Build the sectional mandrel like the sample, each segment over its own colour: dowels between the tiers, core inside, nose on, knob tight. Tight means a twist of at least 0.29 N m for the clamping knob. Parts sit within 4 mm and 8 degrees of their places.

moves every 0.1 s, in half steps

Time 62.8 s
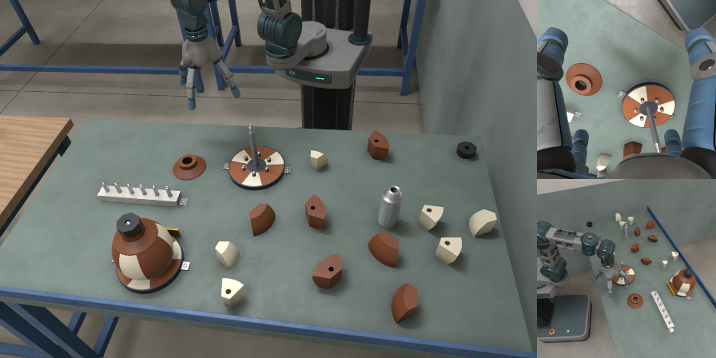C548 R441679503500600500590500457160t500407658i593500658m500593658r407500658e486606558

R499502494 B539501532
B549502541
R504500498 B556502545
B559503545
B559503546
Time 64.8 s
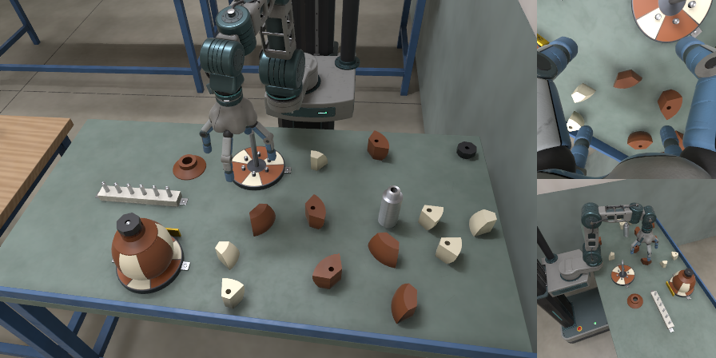C548 R469678432499600499597501477143t500419658i581500658m500581658r419500658e493606500

R599518474497518504500t500512500i489500500m500489500r511500500
R607532472497518504500t500513500i488500500m500488500r512500500
R607544472499518503500t500513500i488500500m500488500r512500500
R602554474499518503500t500512500i488500500m500488500r512500500
R594564477497518504500t500512500i488500500m500488500r512500500
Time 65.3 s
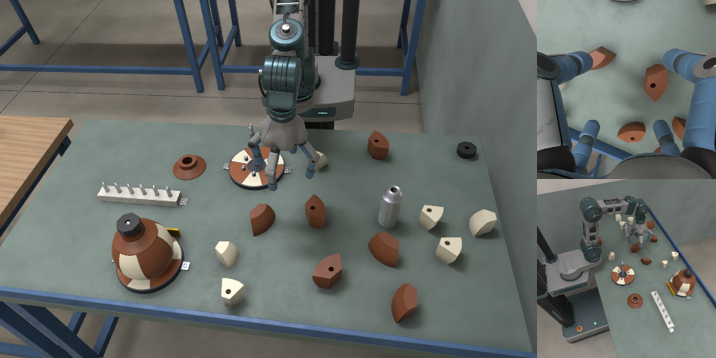C548 R497687425495600499592504461106t500439657i564500657m500564657r436500657e505606496

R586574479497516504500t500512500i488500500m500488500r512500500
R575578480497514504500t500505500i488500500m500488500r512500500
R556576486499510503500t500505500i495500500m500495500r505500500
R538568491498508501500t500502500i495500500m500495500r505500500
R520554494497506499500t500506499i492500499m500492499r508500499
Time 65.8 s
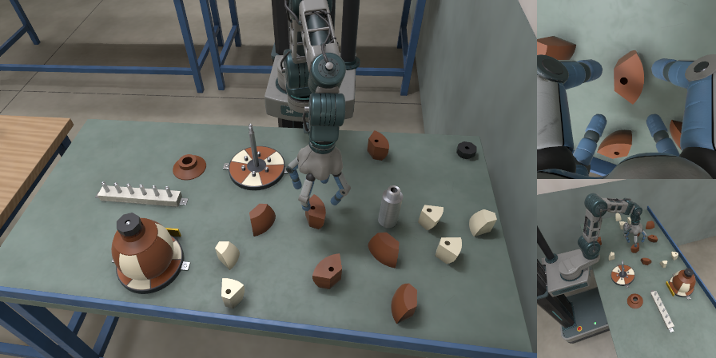C548 R515707420491600499586507450082t500450657i552500658m500552658r448500658e515610485

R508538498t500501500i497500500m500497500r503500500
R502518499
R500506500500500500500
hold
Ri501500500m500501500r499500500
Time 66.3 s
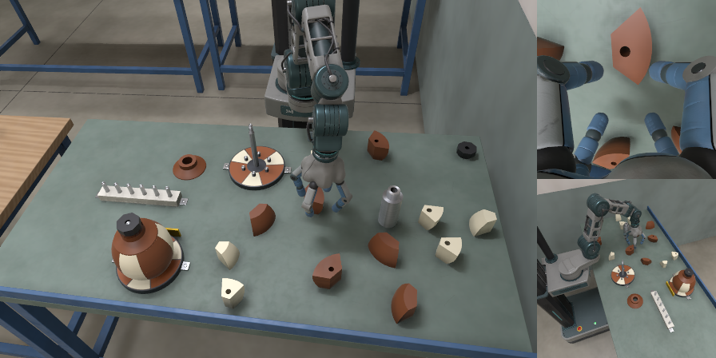C548 R516712420491600498585506448078t500452657i548500658m500548658r452500658e516611483

hold
hold
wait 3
R499494512
R498488526
R499492544500498500500
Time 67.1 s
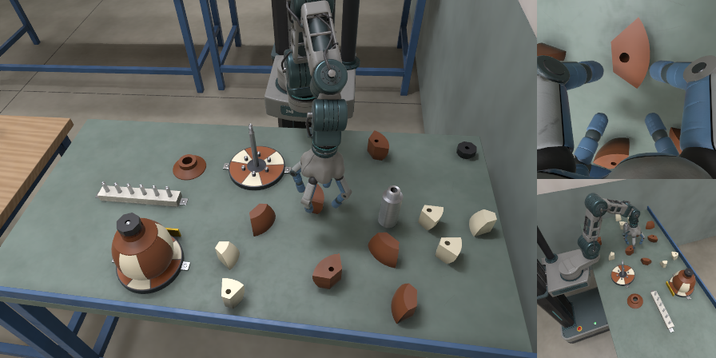C548 R515711423492600498586506449078t500452657i549500657m500549657r451500657e515610485

R497498554
R498504547
R497508533
R500506516
R498502505
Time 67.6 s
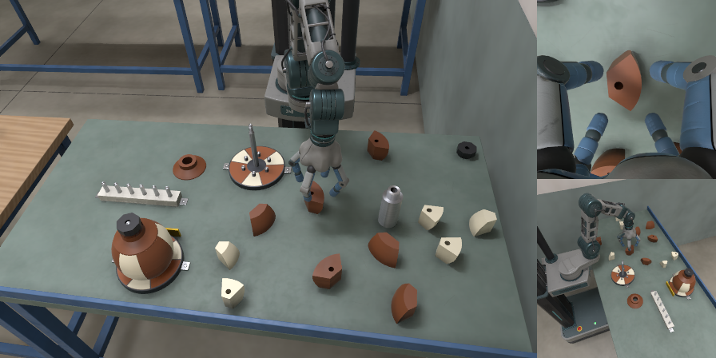C548 R515712432492600498586506449078t500452657i549500657m500549657r451500657e514607493

hold
hold
R500512500500498500500
R500526500
R500536500500496500500
R500536500t500505500i495500500m500495500r505500500
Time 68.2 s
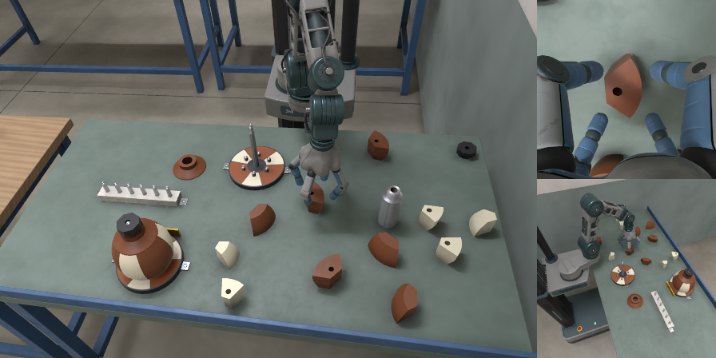C548 R515717432492600498587506451078t500452657i549500657m500549657r451500657e515608490

R499530503
R501522502t500505500i495500500m500495500r505500500
Rt500505500i495500500m500495500r505500500
Rt500505500i495500500m500495500r505500500
R500500500t500499500i495500500m500495500r505500500
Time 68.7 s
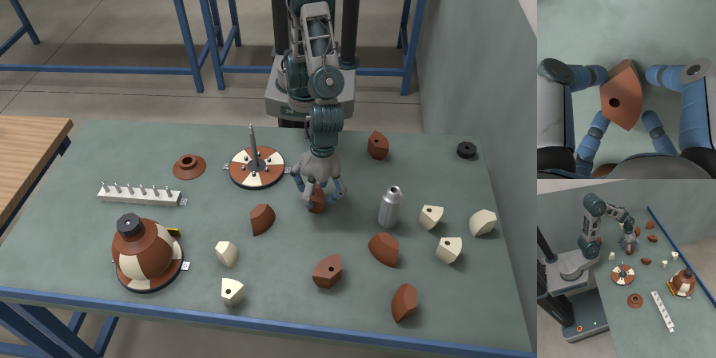C548 R515722432492600498587506451064t500459657i542500658m500542658r458500658e515609488

Rt500498500i495500500m500495500r501500500
Ri495500500m500495500
Ri495500500m500495500r499500500
Ri495500500m500495500
Ri495500500m500495500
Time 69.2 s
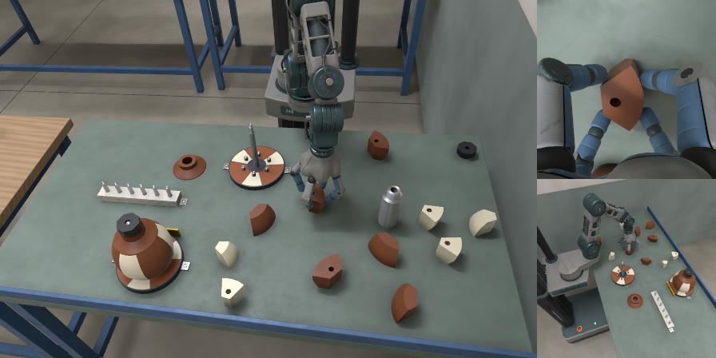C548 R515722432492600498587506451059t500457658i535500657m500535657r458500658e515609487

Ri495500500m500495500
Rt500501500i499500500m500499500r502500500
Rt500507498i491500496m500491496r511500497
Rt500513497i483500493m500483493r520500494
Rt500516495i478500490m500477490r525500491
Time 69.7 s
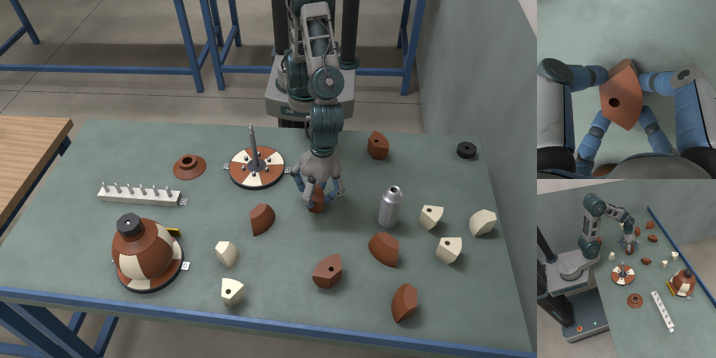C548 R515722432492600498587506451053t500459657i531500657m500531657r460500657e515609487

Rm500479491
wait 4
R502498499
hold
hold
hold
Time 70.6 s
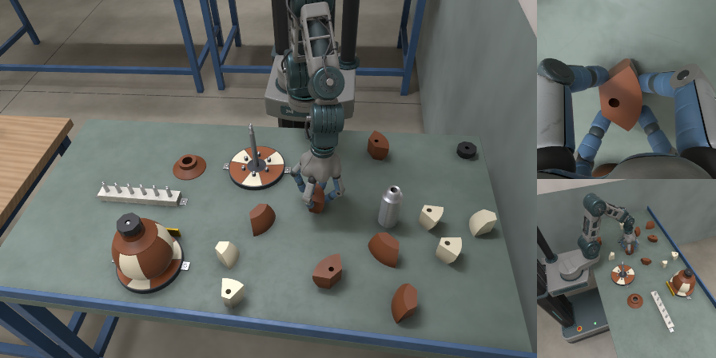C548 R515722432492600498587506451052t500459657i530500656m500530657r460500657e515609487

R498486501500502500500
R496470505500506500500
R485458515500520500500
R472450524500534500500
R455446538500546500500
